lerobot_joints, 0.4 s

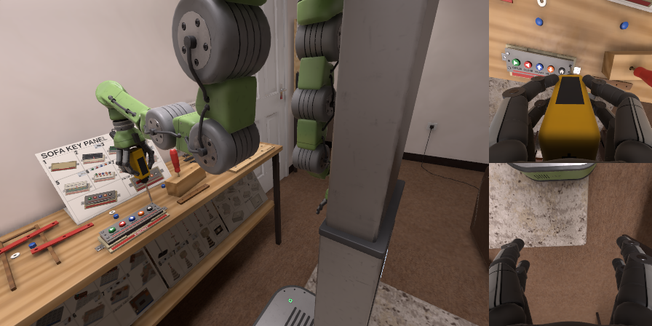R joints 94 -12 -2 79 158 77 65, 65 -422 610, 0 0 -100, 100 -1 0, 126, tips 18 -74 147, 18 74 147, -18 74 147, -18 -74 147. L joints -1 9 74 26 127 139 -132, 576 182 1010, -2 -1 -100, 18 -98 1, 32, tips 19 24 146, 18 -24 146, -18 -26 146, -18 26 145. Torso joints 761. Base. Camera -181 475 1330, 60 -68 -43, -78 -62 -9
{"right_j1.pos": 94.0, "right_j2.pos": -11.7, "right_j3.pos": -2.0, "right_j4.pos": 79.3, "right_j5.pos": 158.2, "right_j6.pos": 77.1, "right_j7.pos": 64.7, "right_grip.pos": 100, "right_thumb_x.pos": 18.4, "right_thumb_y.pos": -73.9, "right_thumb_z.pos": 146.7, "right_index_x.pos": 18.4, "right_index_y.pos": 73.7, "right_index_z.pos": 146.7, "right_middle_x.pos": -18.4, "right_middle_y.pos": 73.7, "right_middle_z.pos": 146.7, "right_ring_x.pos": -18.4, "right_ring_y.pos": -73.7, "right_ring_z.pos": 146.7, "left_j1.pos": -1.3, "left_j2.pos": 8.6, "left_j3.pos": 73.6, "left_j4.pos": 25.6, "left_j5.pos": 127.4, "left_j6.pos": 139.4, "left_j7.pos": -131.8, "left_grip.pos": 25, "left_thumb_x.pos": 18.6, "left_thumb_y.pos": 23.6, "left_thumb_z.pos": 145.7, "left_index_x.pos": 18.4, "left_index_y.pos": -24.1, "left_index_z.pos": 145.8, "left_middle_x.pos": -18.4, "left_middle_y.pos": -25.6, "left_middle_z.pos": 145.7, "left_ring_x.pos": -18.4, "left_ring_y.pos": 25.8, "left_ring_z.pos": 145.5, "t1.pos": 760.8, "forward.pos": 0.0, "left.pos": 0.0, "turn_left.pos": 0.0}

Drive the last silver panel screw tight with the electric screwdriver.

{"right_j1.pos": 93.9, "right_j2.pos": -11.7, "right_j3.pos": -2.1, "right_j4.pos": 79.2, "right_j5.pos": 158.2, "right_j6.pos": 77.0, "right_j7.pos": 64.8, "right_grip.pos": 100, "right_thumb_x.pos": 18.4, "right_thumb_y.pos": -73.8, "right_thumb_z.pos": 146.7, "right_index_x.pos": 18.4, "right_index_y.pos": 73.6, "right_index_z.pos": 146.7, "right_middle_x.pos": -18.4, "right_middle_y.pos": 73.6, "right_middle_z.pos": 146.7, "right_ring_x.pos": -18.4, "right_ring_y.pos": -73.6, "right_ring_z.pos": 146.7, "left_j1.pos": -1.5, "left_j2.pos": 8.3, "left_j3.pos": 73.4, "left_j4.pos": 26.0, "left_j5.pos": 127.3, "left_j6.pos": 138.9, "left_j7.pos": -131.4, "left_grip.pos": 13, "left_thumb_x.pos": 17.5, "left_thumb_y.pos": -1.1, "left_thumb_z.pos": 135.8, "left_index_x.pos": 21.4, "left_index_y.pos": 11.2, "left_index_z.pos": 129.7, "left_middle_x.pos": -15.4, "left_middle_y.pos": 11.7, "left_middle_z.pos": 128.5, "left_ring_x.pos": -15.4, "left_ring_y.pos": -12.0, "left_ring_z.pos": 128.3, "t1.pos": 760.9, "forward.pos": 0.0, "left.pos": 0.1, "turn_left.pos": 0.0}
